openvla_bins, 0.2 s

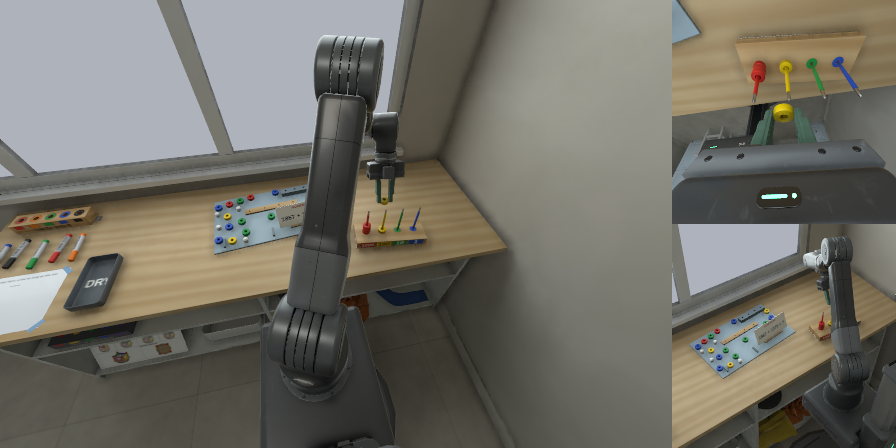R 161 -84 833, 6 91 41, 99 -10 8, 28. Base. Head -11 49. Camera 764, 0 -66 -75

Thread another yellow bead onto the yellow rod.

135 139 135 128 131 132 0 128 128 128 128 128
